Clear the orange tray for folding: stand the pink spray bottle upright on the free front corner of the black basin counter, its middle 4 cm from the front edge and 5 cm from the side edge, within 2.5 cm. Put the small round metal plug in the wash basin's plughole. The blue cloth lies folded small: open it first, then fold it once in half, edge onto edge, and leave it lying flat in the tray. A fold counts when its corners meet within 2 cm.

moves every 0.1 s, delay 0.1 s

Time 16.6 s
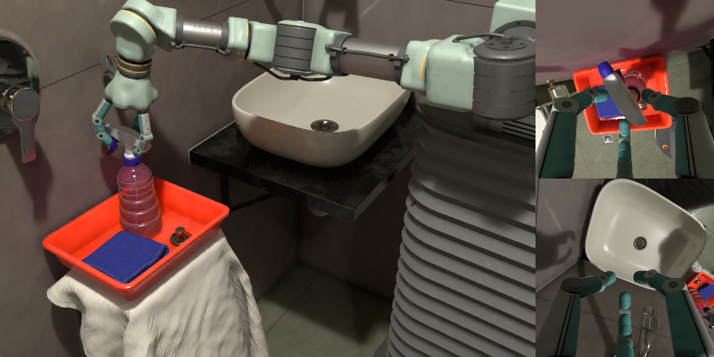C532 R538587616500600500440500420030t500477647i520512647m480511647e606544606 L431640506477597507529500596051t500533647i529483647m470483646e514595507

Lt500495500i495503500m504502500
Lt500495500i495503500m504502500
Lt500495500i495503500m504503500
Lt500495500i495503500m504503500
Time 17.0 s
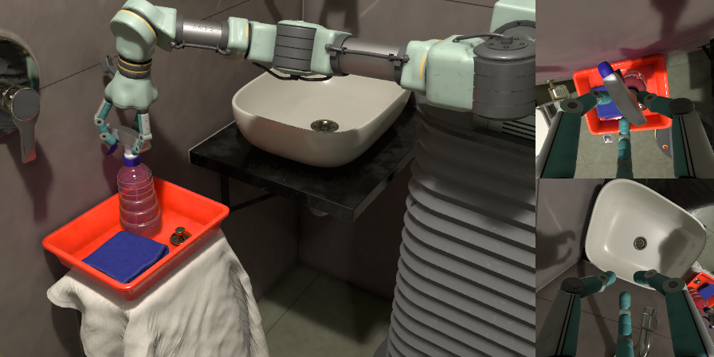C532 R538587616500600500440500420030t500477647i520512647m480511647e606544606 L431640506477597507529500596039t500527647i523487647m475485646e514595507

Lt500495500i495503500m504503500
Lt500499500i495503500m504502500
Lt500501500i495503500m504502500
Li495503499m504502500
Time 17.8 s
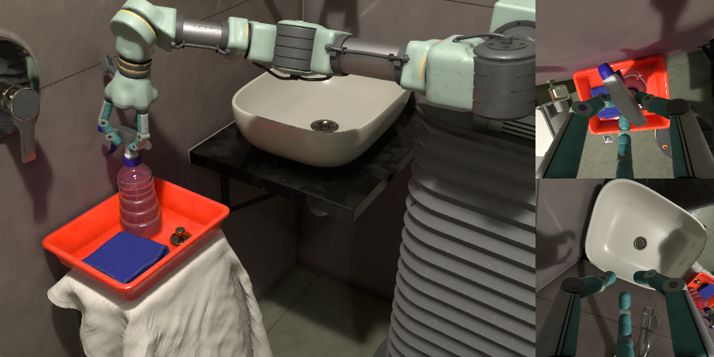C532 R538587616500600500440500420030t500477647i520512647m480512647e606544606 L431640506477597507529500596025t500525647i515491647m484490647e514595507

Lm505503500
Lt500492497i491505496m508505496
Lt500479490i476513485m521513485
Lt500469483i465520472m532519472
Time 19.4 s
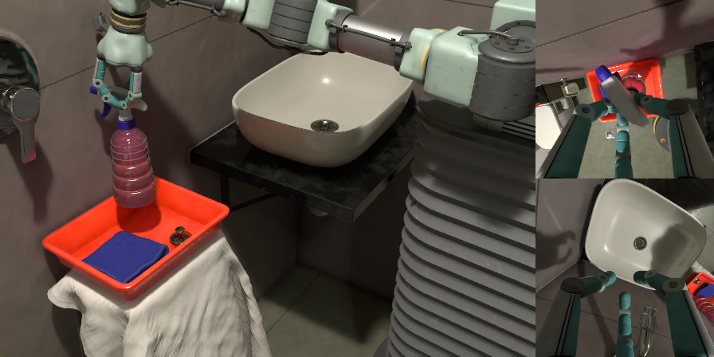C532 R538587616500600500440500420030t500477647i520512647m480512647e606544606 L431619506477597507529500596011t500523646i505493643m494493643e513580506

hold
Lm520522479
hold
Li481526478m519522480
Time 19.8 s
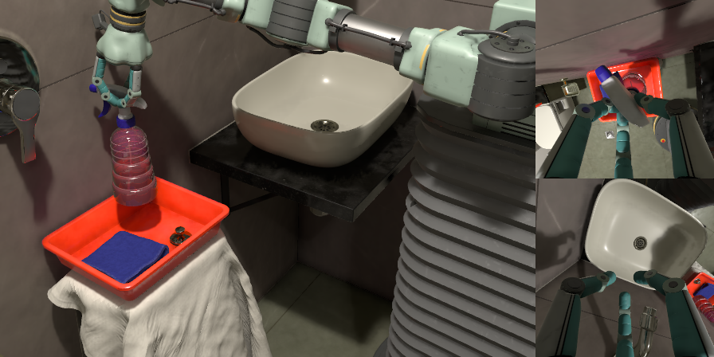C532 R538587616500600500440500420030t500477647i520512647m480512647e606544606 L431619506477597507529500596011t500523646i505493643m494493643e513580506

hold
hold
Li482526479m518522481
hold
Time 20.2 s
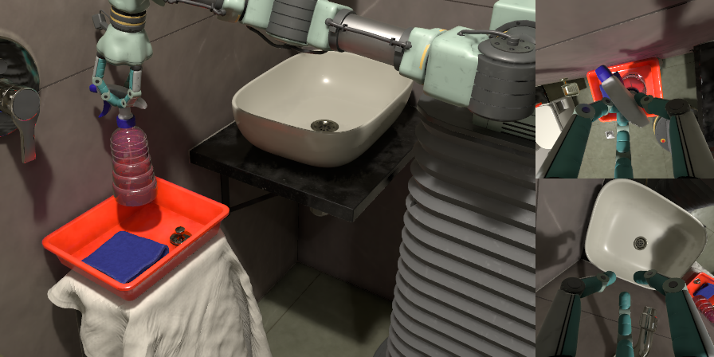C532 R538587616500600500440500420030t500477647i520512647m480512647e606544606 L431619506477597507529500596011t500523646i505493643m494493643e513580506

hold
Lt500466479i483527479m517522482
hold
hold
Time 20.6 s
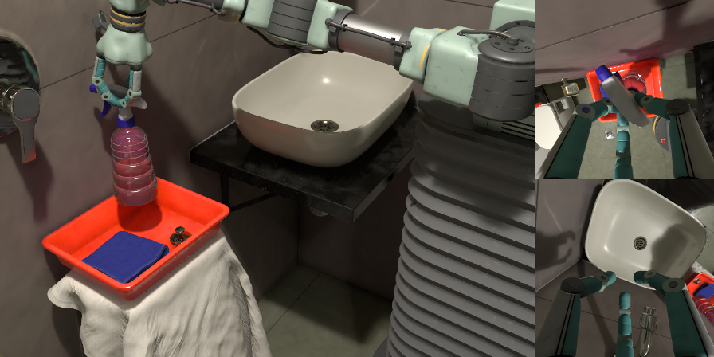C532 R538587616500600500440500420030t500477647i520512647m480512647e606544606 L431619506477597507529500596011t500523646i506493643m494493643e513580506

Li484528480m516522483
Le496505495
Le494511493
Li485528479m515523483e491514491
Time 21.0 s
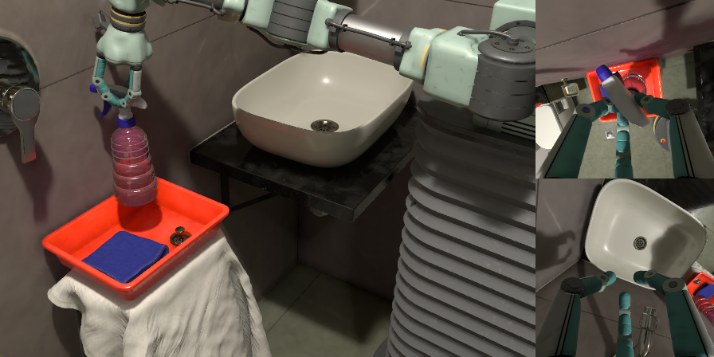C532 R538587616500600500440500420030t500477647i520512647m480512647e606545606 L431619506477597507529500596011t500523646i506493644m494493643e513581506

Le491516490
L502497499e491513490
Re494504498 Lt500465478i486527480m514523484e492514489
Le492513488
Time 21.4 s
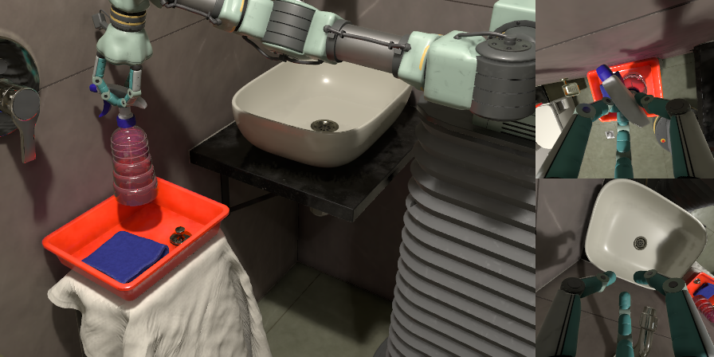C532 R538587616500600500440500420030t500477647i520512647m480511647e606545606 L431619506477597507529500596011t500524646i506494643m494494643e511587504

Le492511488
Li486527481m513524484e492511487
Le491510486
Le491510485
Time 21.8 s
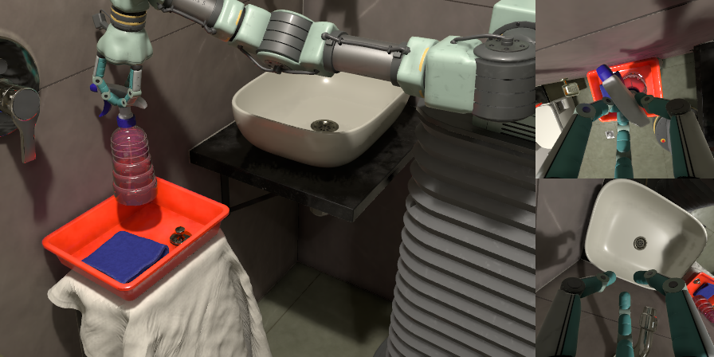C532 R538587616500600500440500420030t500477647i520512647m480512647e606545606 L431619506477597507529500596011t500524646i506494643m494494643e509591500

Le492510485
Lm512524484e492507486
Le492507485
Le493506485
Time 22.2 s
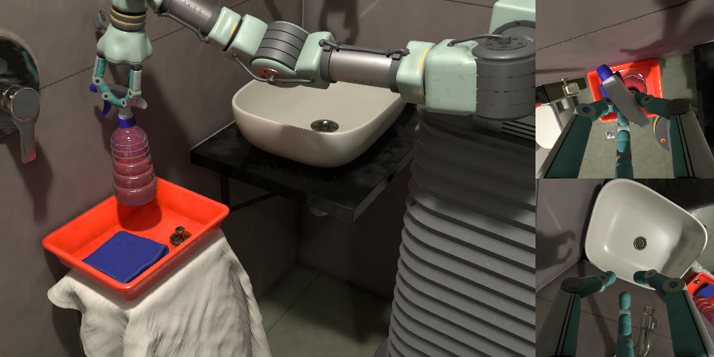C532 R538587616500600500440500420030t500477647i520512647m480512647e606545606 L431619506477597507529500596011t500524646i506494643m494494643e507595496

Le492506483
Le492505483
Le492504483
L503497499e492503484
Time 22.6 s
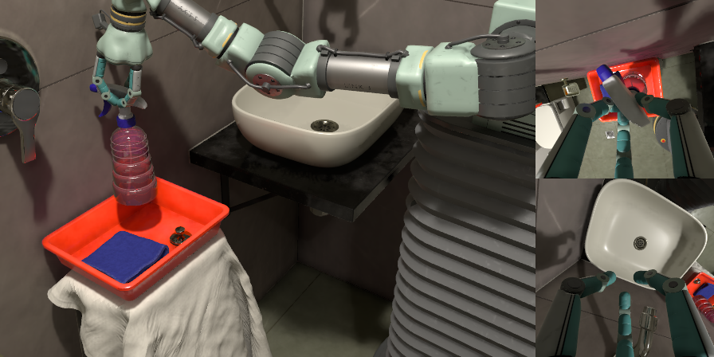C532 R538587616500600500440500420030t500477647i520512647m480511647e606545606 L431619506477597507529500596011t500524646i506494643m494494643e504598491

Le492503482
Le491501482
Lt500464477i487526482e491500481
Le491499480
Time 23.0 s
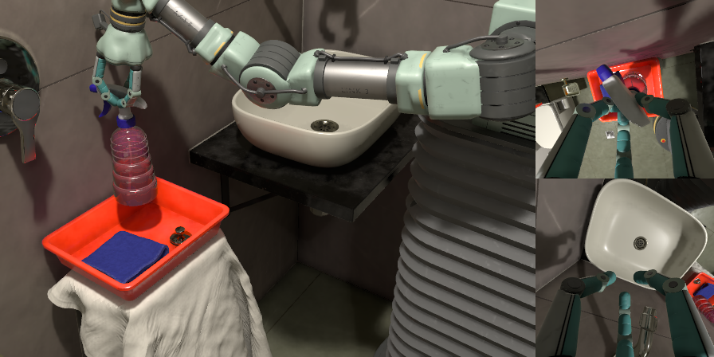C532 R538587616500600500440500420030t500477647i520512647m480512647e606545606 L431619506477597507529500596011t500524646i506494643m494494643e502599486

Le491498480
Le492498479
Le491496477
Le492495477
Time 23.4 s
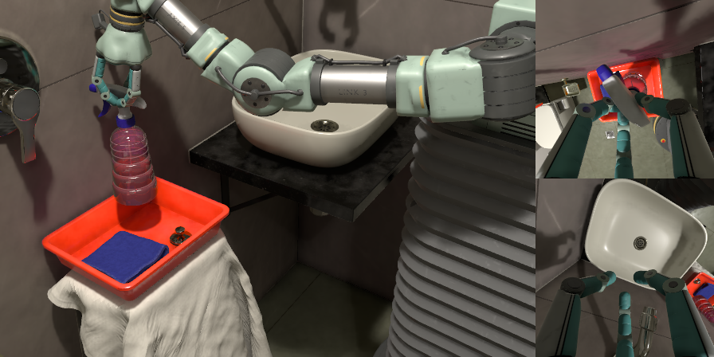C532 R538587616500600500440500420030t500477647i520512647m480512647e606545606 L431619506477597506529501596011t500524646i506494643m494494643e499599479

Le492492477
Le493491478
L507496499501501500500e494494479
L515496499501503500500e494499476
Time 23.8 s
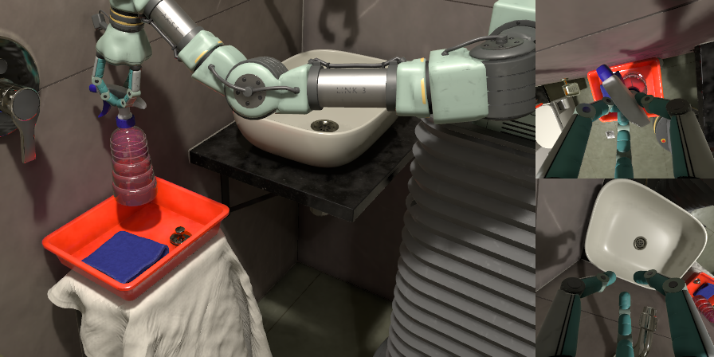C532 R538587616500600500440500420030t500477647i520512647m480512647e606545606 L431619506477597506529501596011t500524646i506494643m494494643e497598471

L520493501501505501500e493496470
L522493501501506500500t500464476m511524484e492485461
L521497499500506499500e493479461
L520499498500505499500e495482469
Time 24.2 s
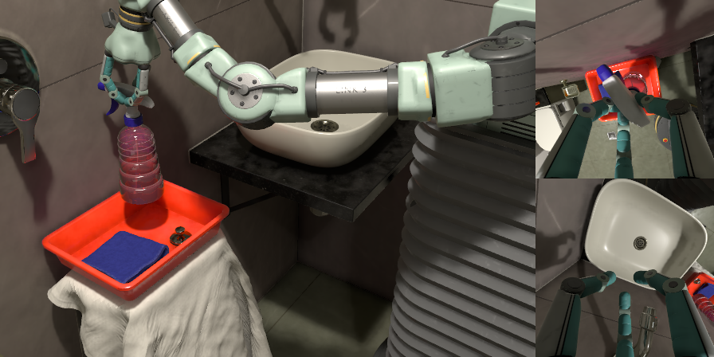C532 R538587616500600500440500420030t500477647i520512647m480511647e606545606 L436618507476597508534501594011t500524646i506494643m494494643e495594457

L519499499500505499500e498489479
L518497500501505499500e499491484
L517496501501504499500e499490488
L519496500501505500500e499490486
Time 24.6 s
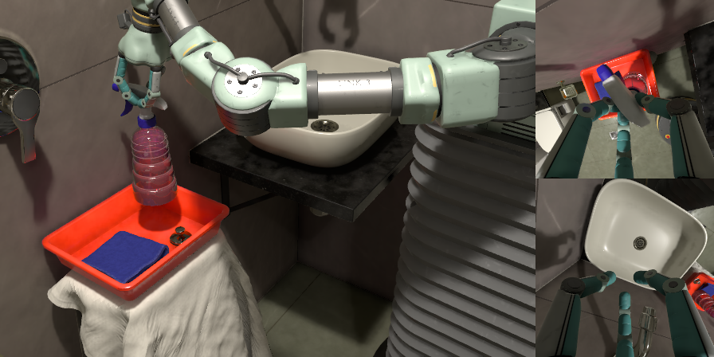C532 R538587616500600500440500420030t500477647i520512647m480512647e606545606 L442619506478597509540500592011t500524646i506494643m494494643e494591449

L532496501500509500500e500486478
L548496501500514500500e501481469
Re496500499 L561496501500517500500e503479467
L566497500500519499500e504481470
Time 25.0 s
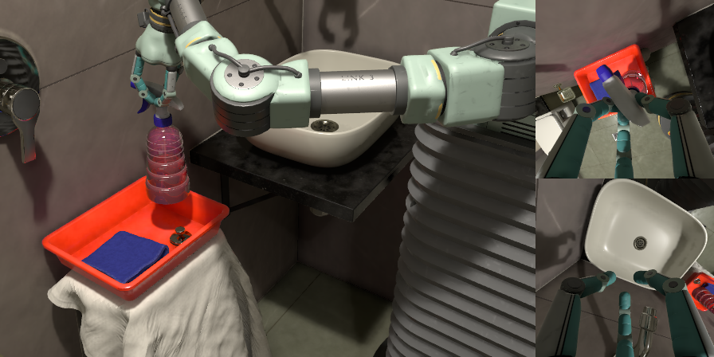C532 R538586616500600500440500420030t500477647i520512647m480512647e606544606 L456619507479597513552501585011t500524646i506494643m494494643e495585438

L567498500500519499500t500463476i487526483m511524485e504483476
L566498501500519499500e504485482
L566496502500519499500e503485488
L566497502500519499500e502488494
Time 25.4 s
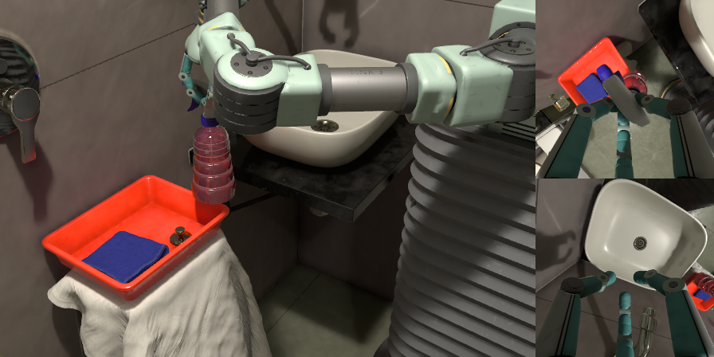C532 R538587616500600500440500420030t500477647i520512647m480512647e606545605 L476619508482597517568500573011t500524646i506494644m494494643e496579430

L566496502500519499500e502486497
L566497501500519499500e501487500
L566497501500519499500e501484504
L565496502500519500500e500482508
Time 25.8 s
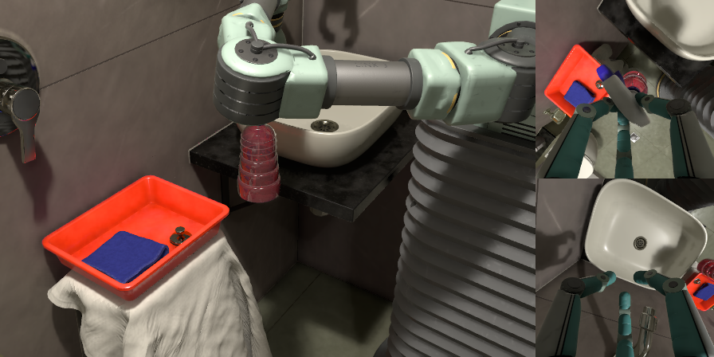C532 R538587616500600500440500420030t500477647i520512647m480512647e606545606 L498619509486597520583500556011t500524646i506494644m494495643e497574429

L566497502500519500500e501478515
L565497503500519499500e501477519
L562498507500519499500e500477525
L557501512500519499500e500482535
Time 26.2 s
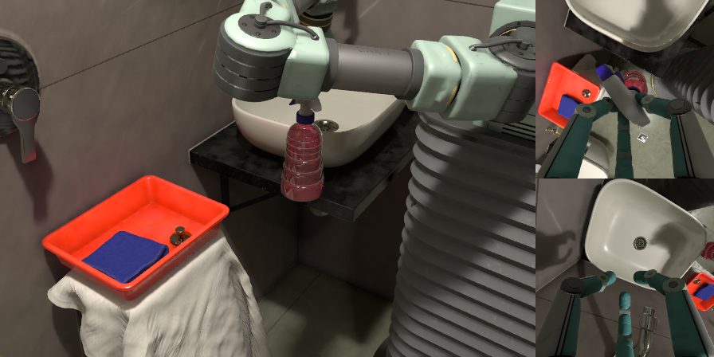C532 R538587616500600500440500420030t500477647i520512647m480512647e606545606 L521619511491597523593500536011t500524646i506494644m494495643e497566435

L550503520500519499500e498492544
L542505525500518500500
L531505526500515500500
L522504522500512500500
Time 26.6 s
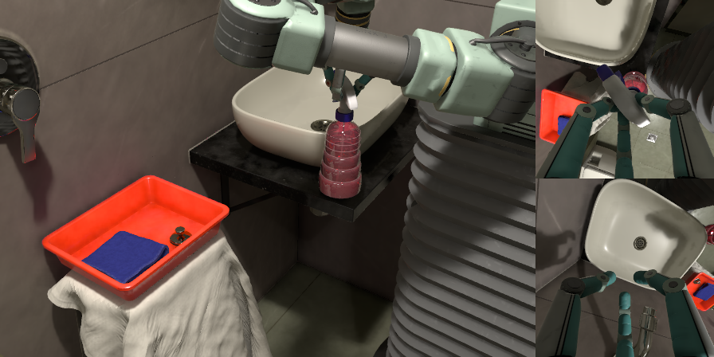C532 R538587616500600500440500420030t500477647i520512647m480512647e606545606 L537621518496597524599500514011t500524646i506494644m494495643e497563451

L513502514501507499500
hold
hold
hold
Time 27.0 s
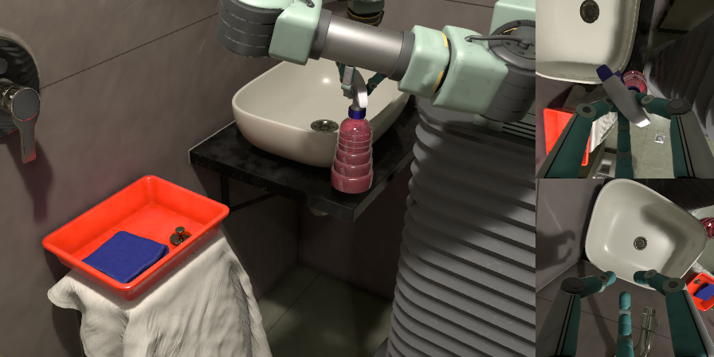C532 R538587616500600500440500420030t500477647i520512647m480511647e606545606 L541622523499597524600499506011t500524646i506494644m494495643e497564456

hold
hold
hold
hold
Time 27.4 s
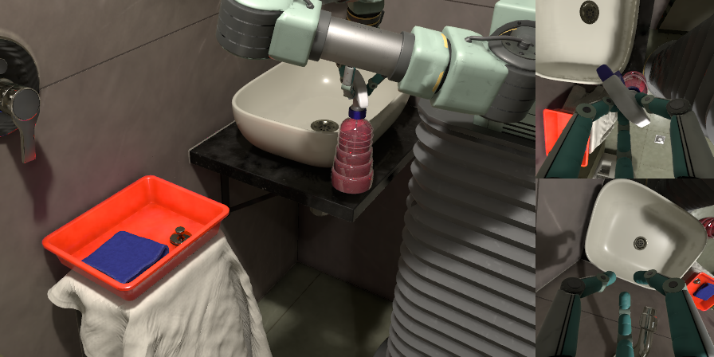C532 R538587616500600500440500420030t500477647i520512647m480512647e606545606 L541622523499597524600499506011t500524646i506494644m494495643e496564456

hold
hold
hold
L501497500
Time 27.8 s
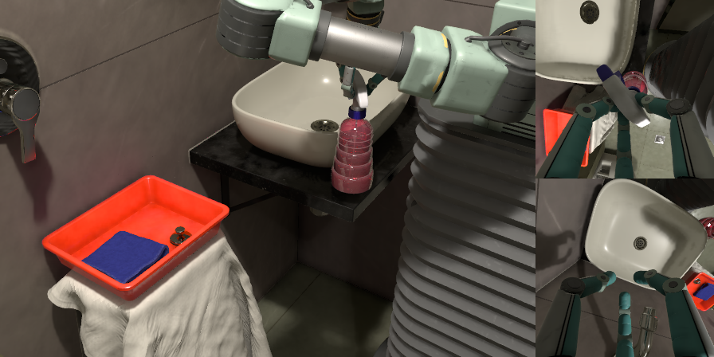C532 R538587616500600500440500420030t500477647i520512647m480512647e606545606 L541622523499597524600499506011t500524646i506494644m494495643e496564456

L500500501
L499504503
L498509504499500500500
L497511505
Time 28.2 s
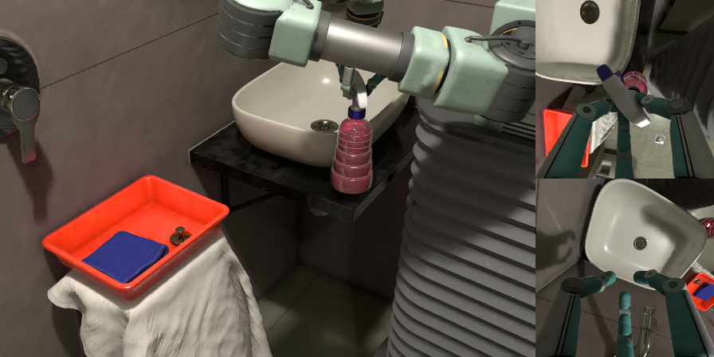C532 R538587616500600500440500420030t500477647i520512647m480512647e606545606 L541624524499597524600500506011t500524646i506494644m494495643e496566456

L498511504
L499509502
L501506500
hold
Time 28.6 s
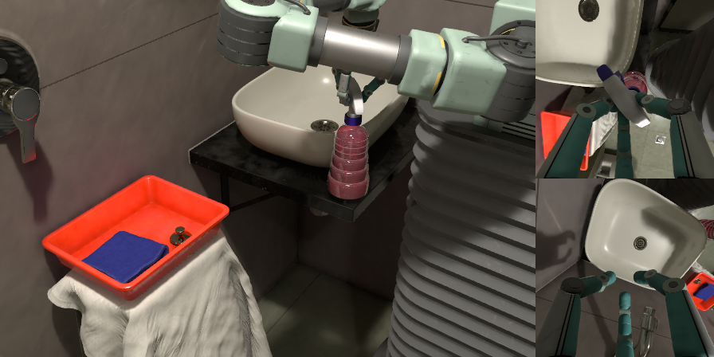C532 R538587616500600500440500420030t500477647i520512647m480512647e606545606 L539628525499597523600499506011t500524646i506494644m494495643e496569458

hold
hold
hold
hold
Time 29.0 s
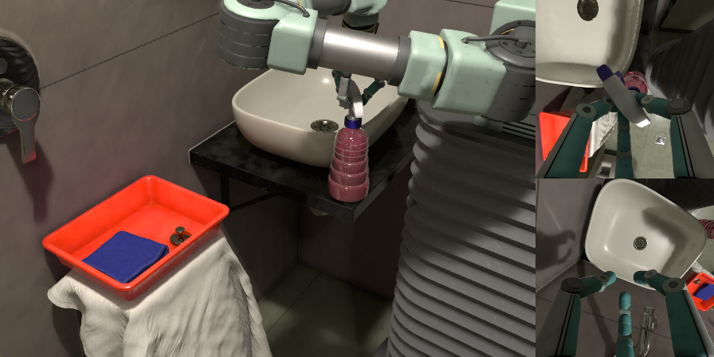C532 R538587616500600500440500420030t500477647i520512647m480512647e606545606 L540629525499597524600500506011t500524646i506494644m494495643e496569458

hold
hold
hold
hold
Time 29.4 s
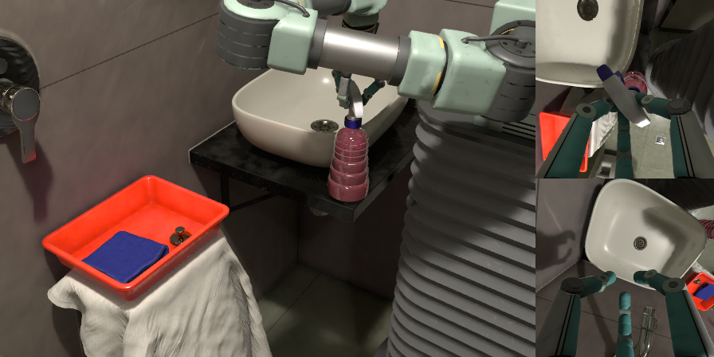C532 R538587616500600500440500420030t500477647i520512647m480512647e606545606 L540629525499597524600499506011t500524646i506494644m494495643e496569458

L501500499
L501501499
L501501499
hold
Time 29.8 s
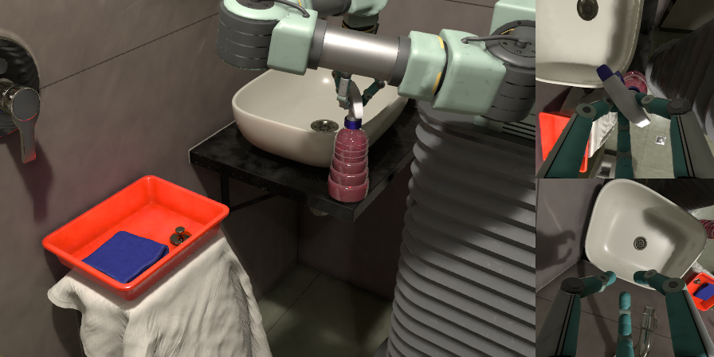C532 R538587616500600500440500420030t500477647i520512647m480512647e606545606 L540629525499597524600500506011t500524646i506494644m494495643e495570458

hold
hold
hold
L501500500
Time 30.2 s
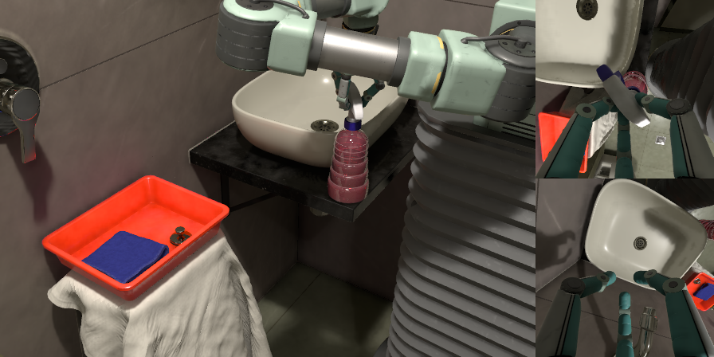C532 R538587616500600500440500420030t500477647i520512647m480512647e606545606 L540630525499597524600500506011t500524646i506494644m494495643e495570458

L501501500
L501501499
hold
hold
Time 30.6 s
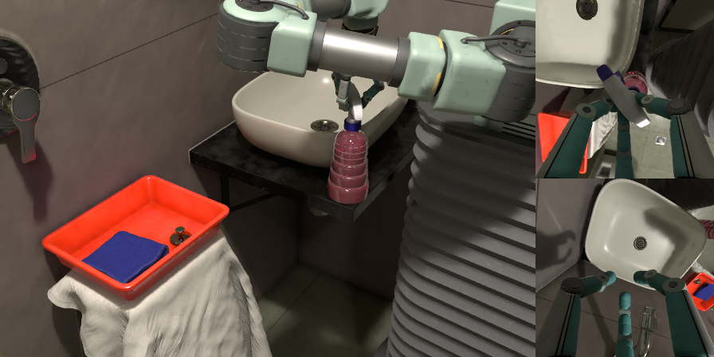C532 R538587616500600500440500420030t500477647i520512647m480512647e606545606 L539630525499597524600500506011t500524646i506494644m494495643e495571458

L501500500t500479490i493514492m507512493
R501499499 Lt500501500i499500500m501500500
Lt500502500i501499500m499499500
Lt500502500i502499500m497499500
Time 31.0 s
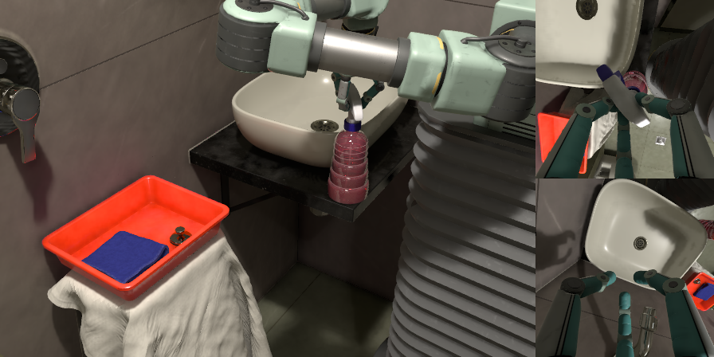C532 R538587616500600500440500420030t500477647i520512647m480512647e606545606 L539630525499597524600499506014t500526646i506493644m493494644e495571458

Lt500503500i503499500m496499500
Lt500507500i513495501m487494501
Lt500515500i525489502m477489502
L502499499t500510500i521491502m481491502
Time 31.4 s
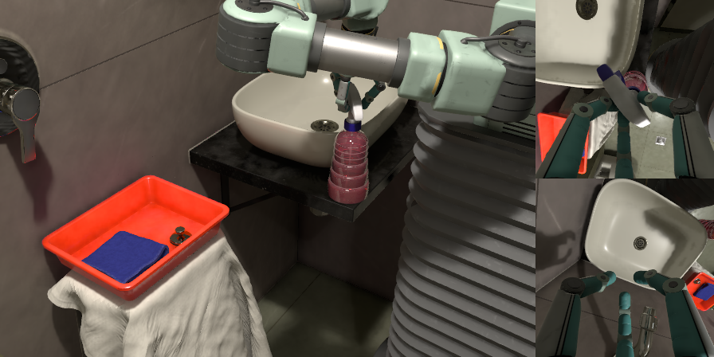C532 R538587616500600500440500420030t500477647i520512647m480511647e606545606 L539631525499597524600499506028t500532646i513490645m486490644e495571458

Lt500503500i513494501
Lt500496500i504498501m496498501
R502496499 L501494498t500495500
R502491499 L501486496
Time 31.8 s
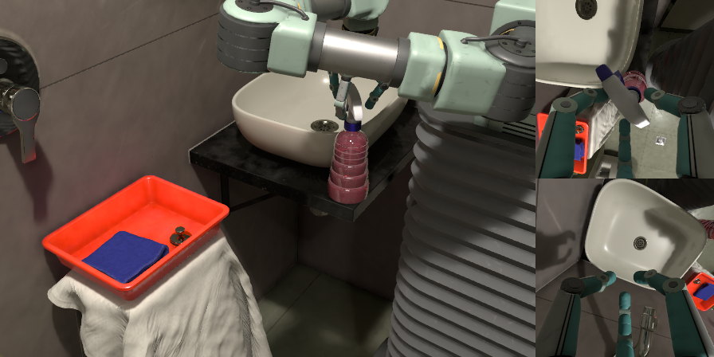C532 R538587616500600500440500420030t500477647i520512647m480512647e606544606 L540631525499597524600499506055t500537646i530482646m470483646e495571458

R501485499 L499474493
R501478499 L496463489e503479482
R501475498 L483464485500499500500
R502477498 L465477482499497500500
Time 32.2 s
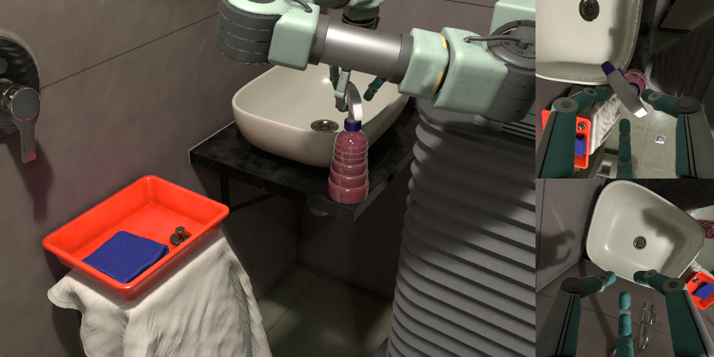C532 R538582616500600500440500420030t500477647i520512647m480512647e605541602 L539622523499597524600500506054t500535646i530482647m470483646e496564452

R501484498 L448491481498495500500
L438501480498494500500
R501497499 L435505480498494501500
L435506480498494501500
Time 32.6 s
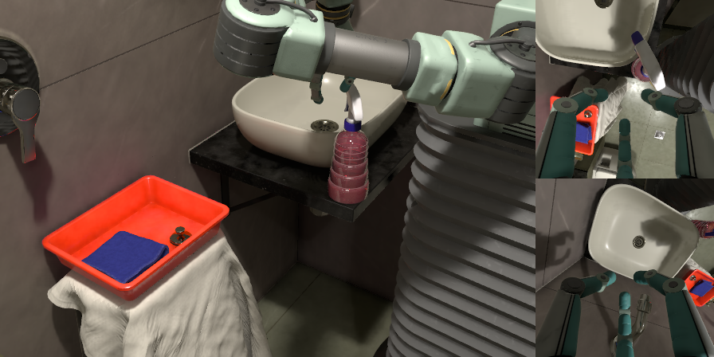C532 R538577616500600500440500420030t500477647i520512647m480512647e603539600 L521619516498598522599499511054t500535646i530482647m470483646e497568436

L436506481498495501500
L437507481498495501500e501520479
L437510481498494501500
L439514481498494502500
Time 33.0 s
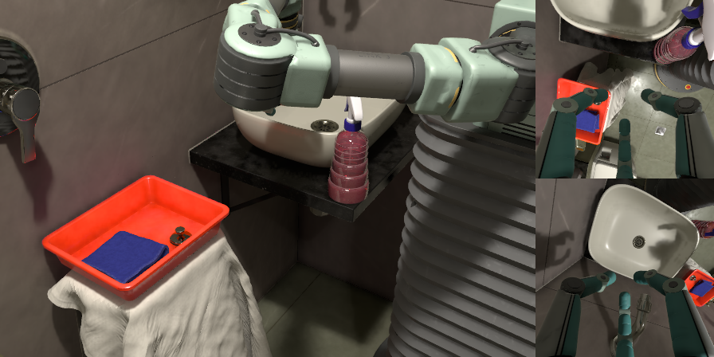C532 R538576616500600500440500420030t500477647i520512647m480512647e604539600 L496622508496598519598500518054t500535646i530482647m470483646e498574427

L442521482498494501500
L447527484498494501500
R502499500 L452534486498494501500
L458539487498494502500
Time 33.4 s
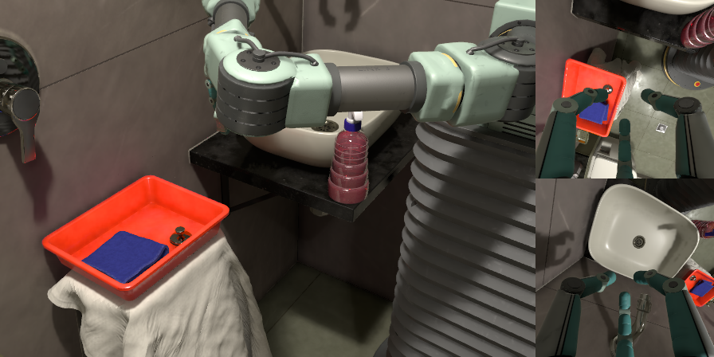C532 R538577616500600500440500420030t500477647i520512647m480512647e604539600 L478630502495598517597500525054t500535646i530482647m470483646e498580424

L465544488498494502500
L471547490498494502500
L477550492498495501500
L481551493498495501500
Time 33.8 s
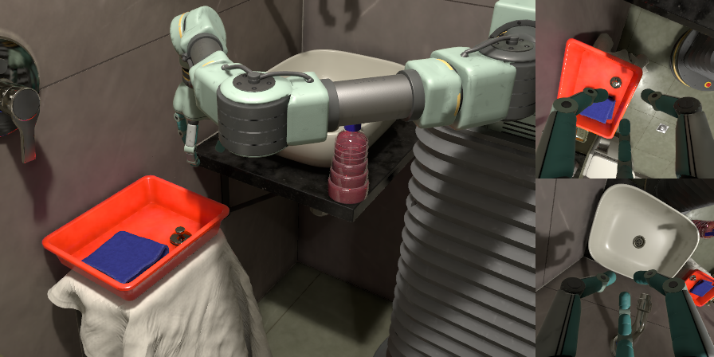C532 R538576616500600500440500420030t500477647i520512647m480512647e604539600 L464648498493599514595502532054t500535646i530482647m470483646e498589425

L483552494498495501500
L483552494499495501500
L485546495499496501500
L488537495499497501500
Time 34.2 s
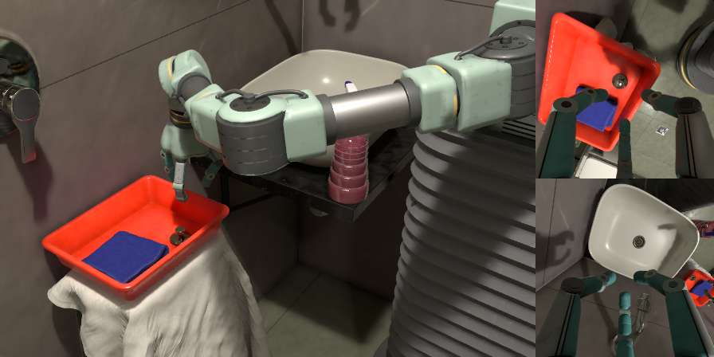C532 R538576616500600500440500420030t500477647i520512647m480512647e604539600 L459664496492599511593503537054t500535646i530482647m470483646e498597428

L493524497
L497512498
hold
hold
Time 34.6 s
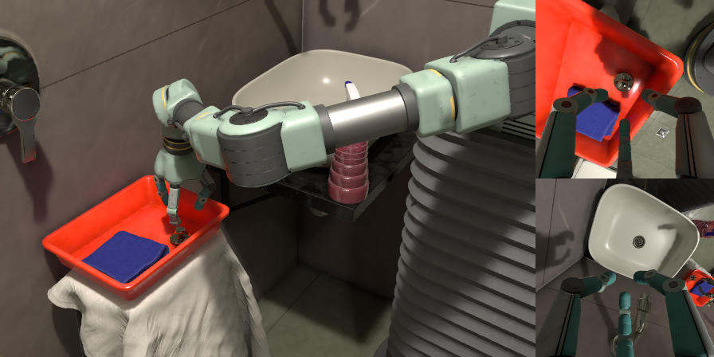C532 R538576616500600500440500420030t500477647i520512647m480512647e604539600 L456673494491599510592504539054t500535646i530482647m470483646e498600429

hold
hold
hold
R503500500 L502497501
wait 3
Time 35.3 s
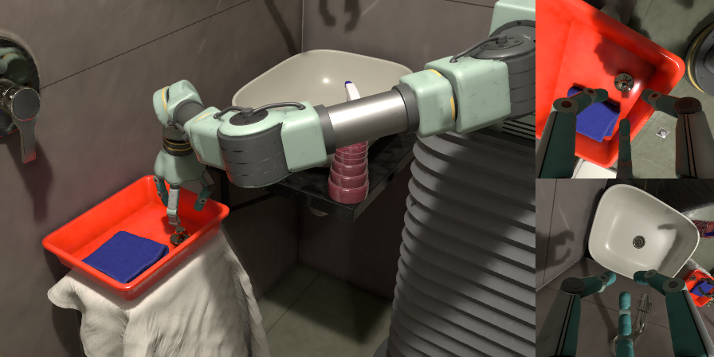C532 R538577616500600500440500420030t500477647i520512647m480512647e604539600 L456673495491599510592504539054t500535646i530482647m470483646e498600429

hold
L500506502t500496500i495503500m504502500
L499514504
L498522506t500496500i495503500m504502500
L498525507t500496500i496503500m504503500
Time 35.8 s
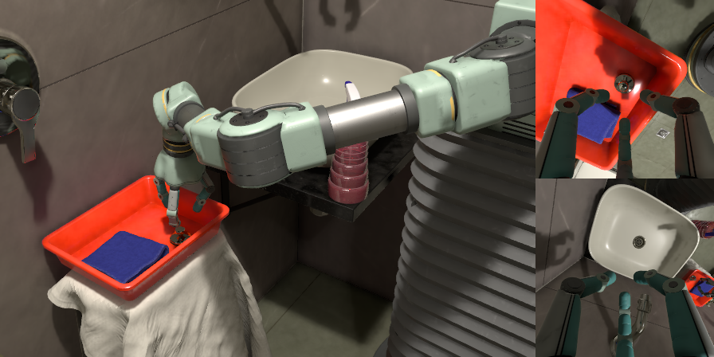C532 R538577616500600500440500420030t500477647i520512647m480512647e604539600 L456676495491599510592504539046t500531646i526484647m473484646e498603431

L498525506i496503499m504502499
L499523505t500487495i483510492m517510493
R503499500 L499519503t500496499i494503498m505503498
L500516502t500489496i486508494m514508494
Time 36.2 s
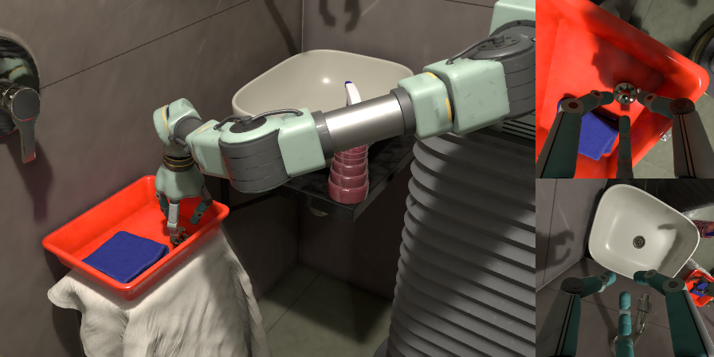C532 R538577616500600500440500420030t500477647i520512647m480512647e604539600 L454685497491599510592504539025t500523644i516491643m483490643e498607435

L500510501t500506503i509495504m492495504
hold
Li513493505m489493505
Li506497502m495497502
